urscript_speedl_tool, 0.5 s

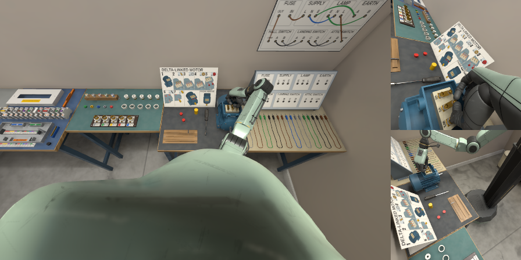R 248 725 588, 2 100 -2, -61 3 79, 0, tips 19 44 129, 27 67 131, 8 53 91, -14 49 81. Base. Camera 914, 0 88 48, 100 0 0

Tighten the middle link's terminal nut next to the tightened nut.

speedl(in_tool([0.000, 0.000, 0.000, 0.00, 0.00, 0.00]), a=5)
rq_move(244)
set_thumb([-0.002, -0.020, 0.004])
set_index([-0.003, 0.019, 0.003])
set_middle([0.000, 0.000, 0.000])
set_ring([0.000, 0.000, 0.000])
set_base([0.000, 0.000, 0.000])
